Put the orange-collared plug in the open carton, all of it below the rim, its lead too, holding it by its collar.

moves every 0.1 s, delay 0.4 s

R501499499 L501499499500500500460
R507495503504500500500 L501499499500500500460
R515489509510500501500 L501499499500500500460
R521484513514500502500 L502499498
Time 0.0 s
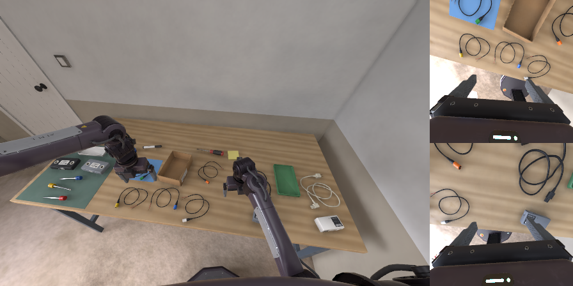C546 R526674332500600500600500507110e551627245 L419650337500600500600500507110e385552278

R524481515516500501500 L502499498500500500460
R524479515516500501500 L501499498500500500460
R524477516516500501500 L501499499500500500462
R524474516515500501500
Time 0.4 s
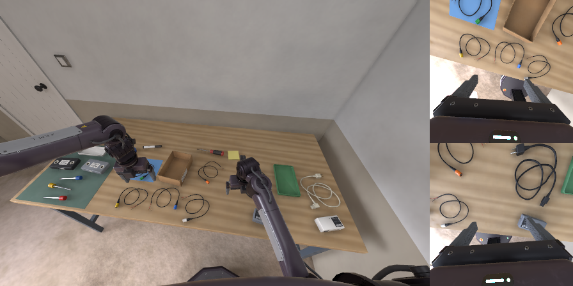C546 R530671335499600510600500507110e554627243 L419650337500600500600500507096e386552278

R524472514513500501500
R523470513511500501500
R522469513511500501500
R521469513510500501500
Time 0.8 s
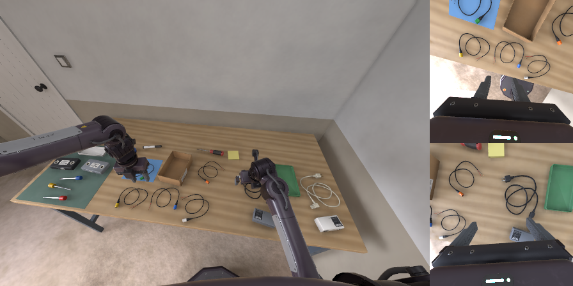C546 R540661343498594533600500507110e558627238 L419650338500600500600500507038e385552278

R519472511509500500500
R513480507506500500500
R507491503
hold
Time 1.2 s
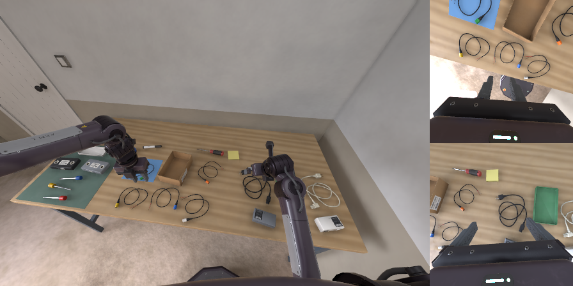C546 R551646350496586550600500507110e552627236 L419650338500600500600500507036e385552278

hold
R501500498501500500500
hold
L501498498
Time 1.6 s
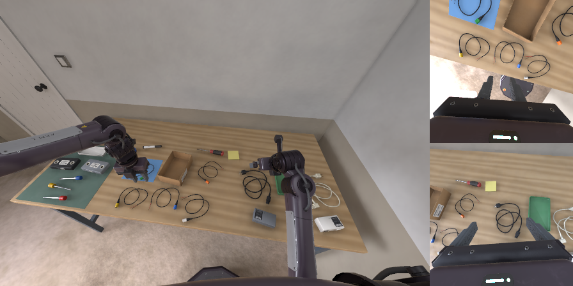C546 R555641352496584555600500507110e549627238 L419650338500600500600500507036e385552278

L502498497
hold
hold
R501499499
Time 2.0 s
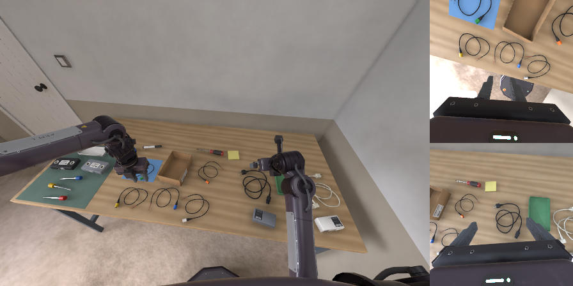C546 R555641352496583555600500507110e549627237 L419650337500600500600500507036e385552278

L502499500501501500500
L507500504502503500500
L515503510504506499500
L526505518507510498500e509511509
L538507526510514497500e512517512
L549508532514517496500e515518514
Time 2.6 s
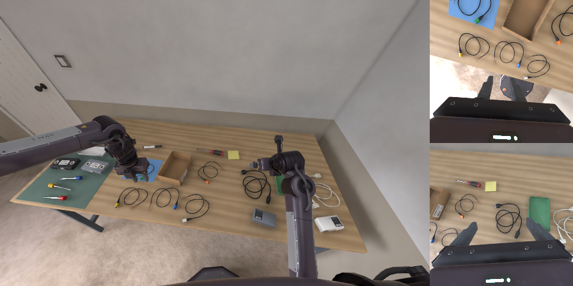C546 R555641352496583555600500507110e549627237 L420650337500600500600500507036e385552278

L559506538518519497500e518520515
L566503544522519498500e523527516
L570499547524517499500e526531515
L565494546525512502500e529533513
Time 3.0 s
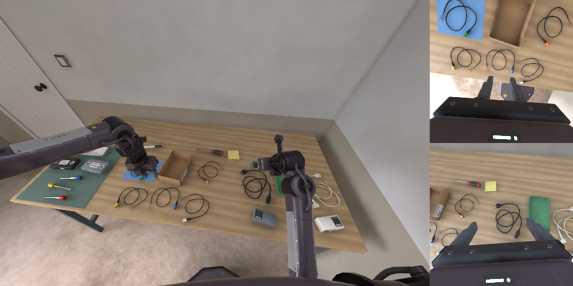C546 R555641352496583555600500507110e549627237 L433652347505599512599496488036e390558283

L559490543525506504500e530534510
L550486537524500505500e532534507
L540485530521495506500e533534504
L531487522516491508500e535533501
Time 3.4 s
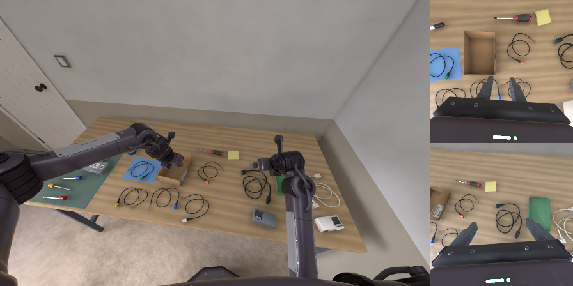C546 R555641352496583555600500507110e549627237 L461654367514590540592502462036e401571289

L523490512512487509500e537533498
L515493503507483508500e538532495
L508497493501479506500e539530492
L503500485496475503500e540527490
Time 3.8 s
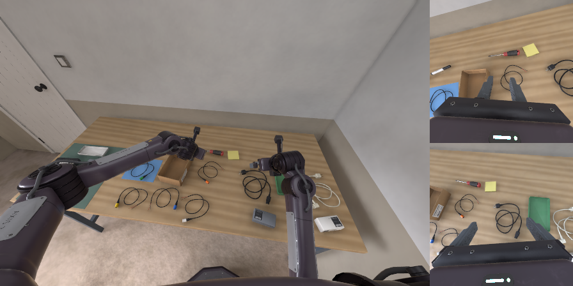C546 R555641351496583555600500507110e549627237 L480650381508576564592520465036e411582291

L500502478492470498500e541523489
L499501475490467492500e540517490
L500499476491466486500e535510492
L501497481493467483500e530505494
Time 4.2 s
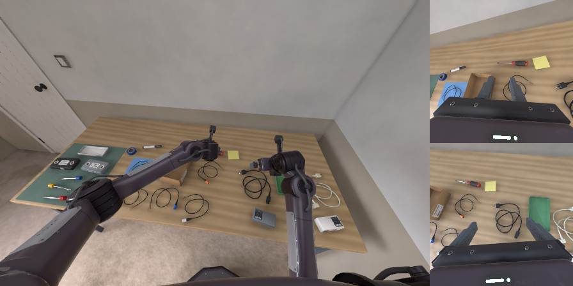C546 R554641352496583555600500507110e548627237 L487647383480570569594533494036e431599288

L501496486495470483500
L502496490497473484500
L502496493498476486500
L502496494498481488500
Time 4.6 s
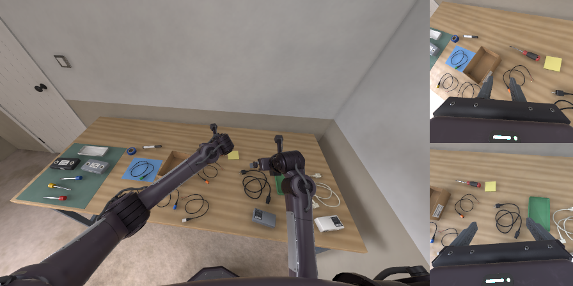C546 R554641352496583555600500507110e548627237 L487647374464581546592523531036e443604284

L502497495499486492500
L501498496499491495500
hold
hold
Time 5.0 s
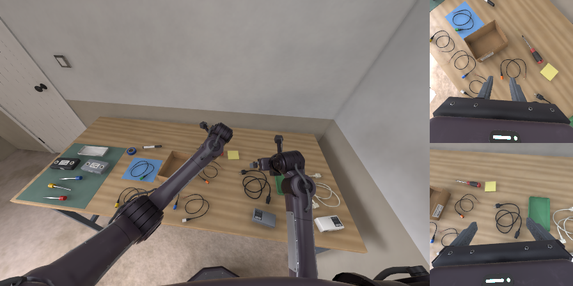C546 R554641352496583555600500507110e548627237 L489646370471592525573504568036e452605282

hold
hold
hold
L497499499
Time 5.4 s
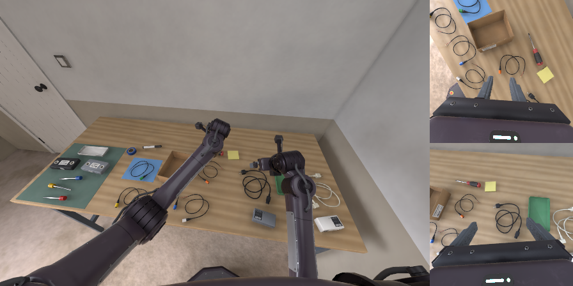C546 R554641352496583555600500507110e548627237 L490645369475595521565501576036e454604282

hold
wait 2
R499500499 L499500498
R499503499e502504503 L499503498e503502501
R499508499e502510503 L498508499e503507502
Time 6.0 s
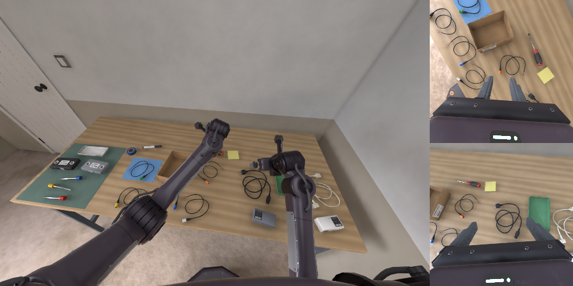C546 R554641352496583555600500507110e548627237 L489645369475595521565501576036e453604282

R499514499e501515503 L499514499e502513501
R499519499e501518503 L499519499e502517501
R499523499e502520501 L499523499e502519500
R500523498e503520501 L499523498e502520500
R499521498e502520502 L499521498e502519500
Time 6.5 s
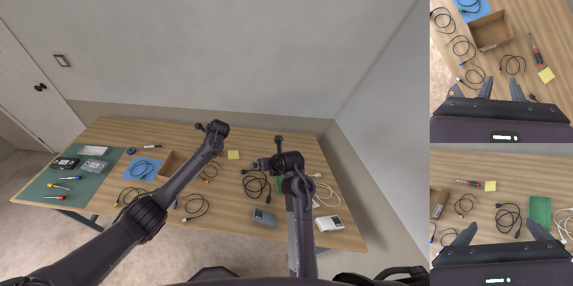C546 R554641352496583555600500507110e549627237 L489646369475595521565500576036e454604283

R499519499e501520503 L499519499e502518501
R499519499e501520503 L499519499e502518501
R499519499e501520503 L499519499e502519501
R499520499e501521502 L499520498e502519501
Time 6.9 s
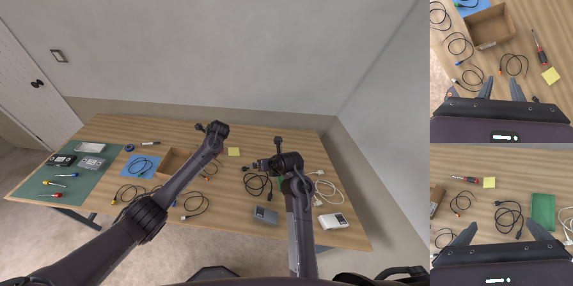C546 R554643352496583555600500507110e549628236 L489647369475595521565501576036e454606282

R499518499e500521503 L499519498e502519501
R499518498e501521503 L499519499e502519501
R499519499e501521503 L499519499e501519501
R500521499e501521503 L499520499e502520501
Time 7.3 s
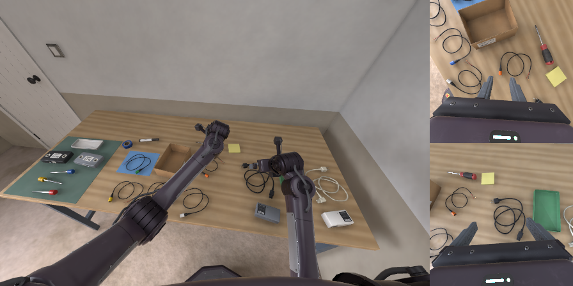C546 R554643352496583555600500507110e549628236 L489647369475595521565501576036e454606282

R499520499e501521503 L498520499e502520501
R499520499e501521502 L499520499e502520501
R499520499e501521502 L499520498e502520501
R499520499e501521503 L499520498e502520500
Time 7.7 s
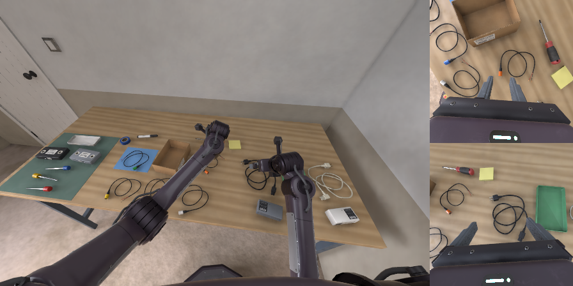C546 R554643352496583555600500507110e549628237 L489647369475595521565501576036e454606282

R500519499e501521503 L499520499e501520501
R500519499e501521503 L499519499e501519501
R499517499e500520503 L499517499e501519501
R499512499e498519505 L499512499e501517502
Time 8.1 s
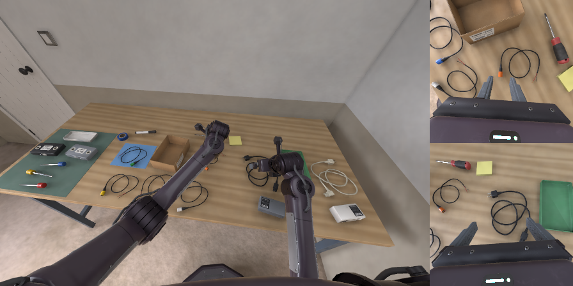C546 R554643352496583555600500507110e549628237 L489647369475595521565501576036e454606282

R499506499e499512504 L499506499e501510502
Le502503501
hold
hold
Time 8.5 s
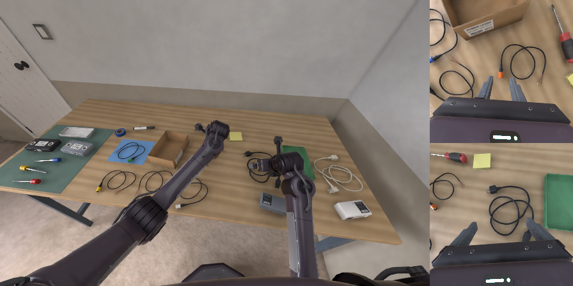C546 R554643352496583555600500507110e549627237 L489647369475595521565501576036e454605282

hold
L498512499500499499500
L496523500
L495526500501499500500
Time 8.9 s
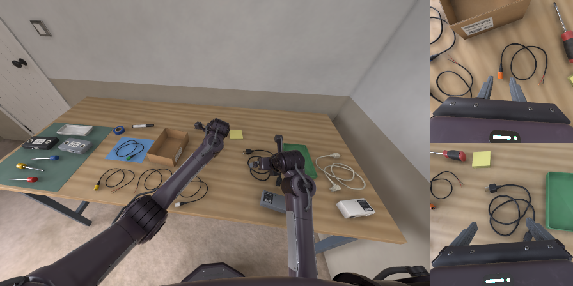C546 R554641352496583555600500507110e548627238 L489645369475595521565500576036e454604283

L497522500
L498518500
L498515499
L498514499
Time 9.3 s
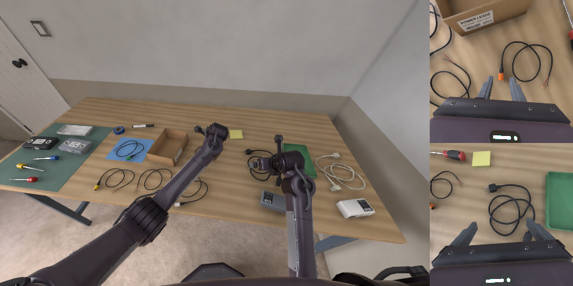C546 R554641352496583555600500507110e548627238 L488652369475595521565500576036e454605282

L499512499
L499507499
hold
hold
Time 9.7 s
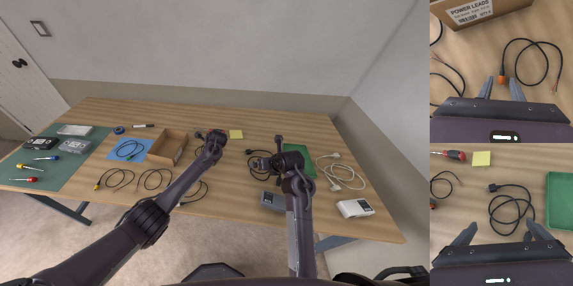C546 R554641352496583555600500507110e548627237 L487661370475594521564500577036e456606280

L499500499500500500464
hold
hold
hold
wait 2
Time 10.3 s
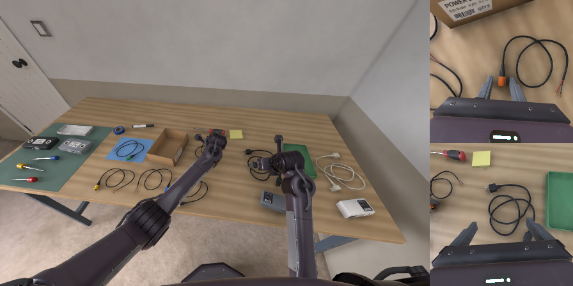C546 R554641352496583555600500507110e548627238 L488663370475594521564500577036e456606280

hold
hold
L499496499
L499489499
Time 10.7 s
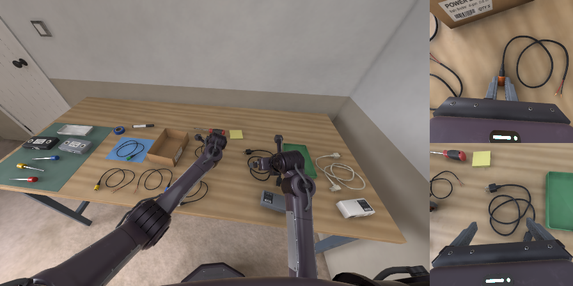C546 R554641352496583555600500507110e549627238 L488663370475595521564500577015e456606281

L499477499501501500500
R499499498 L499463499502502502500
L499453500504504505500
L499447500506506507500
L498445499508506508500
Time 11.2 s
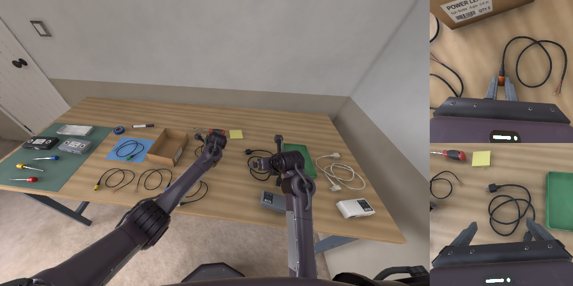C546 R554641352496583555600500507110e548627237 L487660370475594521564500576015e455606280

L498446499508507509500
L499449499508507508500
L499454499507506506500
L499461499506505505500
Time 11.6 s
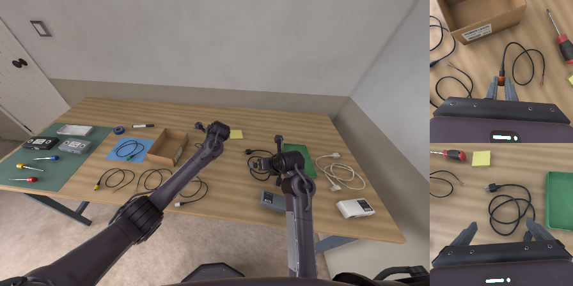C546 R554641352496583555600500507110e548627237 L487639370470590531570499571015e447603285

L499467500505504505500
L499471500505503504500
L499473499505503504500
L497474499504504503500
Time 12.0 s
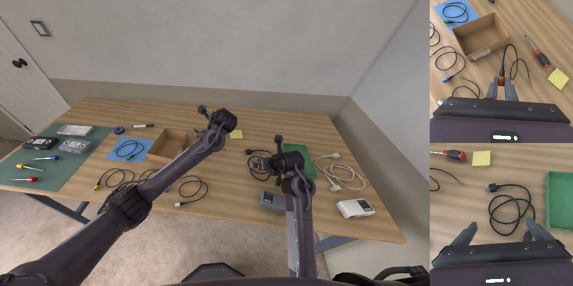C546 R554641352496583555600500507110e548627237 L487618370464582544577499564015e442598290

L495473500504504503500
L490472500505505504500
L484469500506506504500
L478467501506507503500
